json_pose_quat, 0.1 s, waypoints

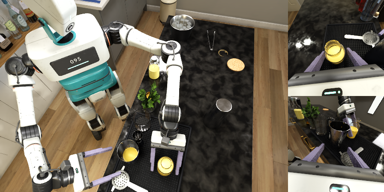R 584 -29 73, 4 86 -50, 100 -4 0, 99. L 708 153 54, 52 -36 -78, -58 -82 -1, 92. Camera 777 64 834, -47 19 -86, 45 89 -5
{"right": {"position": [0.584, -0.029, 0.073], "rotation": [0.345, -0.626, -0.599, -0.361], "gripper": 0.099}, "left": {"position": [0.708, 0.153, 0.054], "rotation": [0.099, 0.898, -0.286, 0.320], "gripper": 0.092}}

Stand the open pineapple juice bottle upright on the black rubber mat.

{"right": {"position": [0.583, -0.027, 0.073], "rotation": [0.344, -0.628, -0.597, -0.362]}, "left": {"position": [0.707, 0.152, 0.053], "rotation": [0.097, 0.898, -0.289, 0.318], "gripper": 0.098}}
